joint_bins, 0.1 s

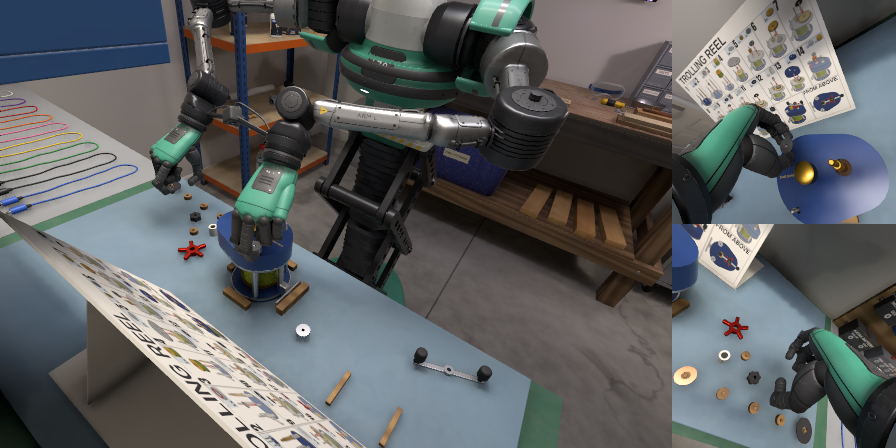R joints 89 65 -109 115 39 -52 73, 492 -234 94, 1 0 -100, 100 -1 1, 19, tips 17 24 106, 17 71 107, 7 43 74, -10 40 66, -21 39 59. L joints 80 27 -88 94 40 -82 86, 560 53 149, 1 0 -100, -96 -27 -1, 17, tips 15 -31 124, 24 -63 125, 6 -62 125, -9 -41 57, -21 -41 51. Torso joints 293. Base. Camera 857 358 525, -70 -38 -60, -56 82 12

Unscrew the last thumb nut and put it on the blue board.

128 128 128 128 128 128 128 49 128 128 128 128 128 128 128 128 128 128 128 128 128 128 128 126 117 132 114 128 111 147 5 127 131 129 128 127 129 128 127 129 128 128 128 128 128 128 128 128 128 128
